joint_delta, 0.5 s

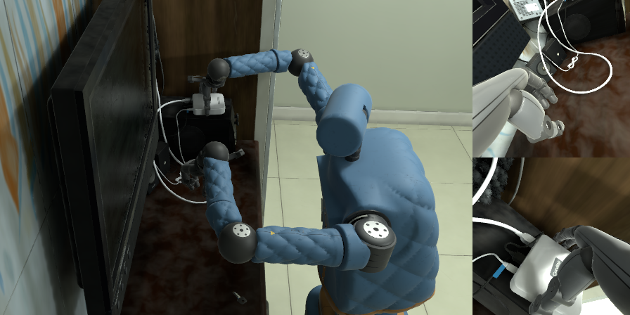R joints -26 114 48 101 70 -102 107, 542 -530 980, 8 -5 -100, 13 -99 6, 96, tips 17 -12 122, 30 112 119, 6 111 123, -18 111 119. L joints 110 14 -83 96 -102 65 -141, 539 -92 934, -4 -5 -100, -66 75 -1, 33, tips 17 -22 123, 26 -71 125, 6 -71 124, -13 -40 67. Torso joints 201. Camera 456 1276 1988, -1 -82 -57, -100 -1 3

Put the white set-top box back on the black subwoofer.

R493496494506495508510496t499536502i499475506m500479502r501487503 L500500500499500500500501t500500500i500500500m500500500r500500501
